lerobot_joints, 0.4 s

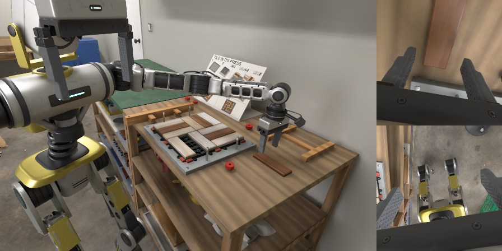R joints 152 16 -121 75 -33 101 -132, 394 -86 1258, 0 0 -100, 0 -100 0, 110. L joints 78 43 -65 41 71 -95 -27, 561 457 916, 0 0 -100, -37 -93 0, 64. Torso joints 392. Base. Camera 718 -288 1364, -51 72 -46, 81 58 2
{"right_j1.pos": 151.7, "right_j2.pos": 15.6, "right_j3.pos": -121.0, "right_j4.pos": 74.8, "right_j5.pos": -32.6, "right_j6.pos": 100.5, "right_j7.pos": -132.3, "right_grip.pos": 100, "left_j1.pos": 78.4, "left_j2.pos": 43.4, "left_j3.pos": -64.9, "left_j4.pos": 41.3, "left_j5.pos": 71.5, "left_j6.pos": -94.6, "left_j7.pos": -26.7, "left_grip.pos": 58, "t1.pos": 391.8, "forward.pos": 0.0, "left.pos": 0.0, "turn_left.pos": 0.0}

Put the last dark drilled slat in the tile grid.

{"right_j1.pos": 151.7, "right_j2.pos": 15.6, "right_j3.pos": -121.0, "right_j4.pos": 74.8, "right_j5.pos": -32.6, "right_j6.pos": 100.5, "right_j7.pos": -132.3, "right_grip.pos": 100, "left_j1.pos": 74.0, "left_j2.pos": 42.0, "left_j3.pos": -64.4, "left_j4.pos": 38.4, "left_j5.pos": 71.1, "left_j6.pos": -89.6, "left_j7.pos": -28.1, "left_grip.pos": 55, "t1.pos": 391.8, "forward.pos": 0.0, "left.pos": 0.0, "turn_left.pos": 0.0}
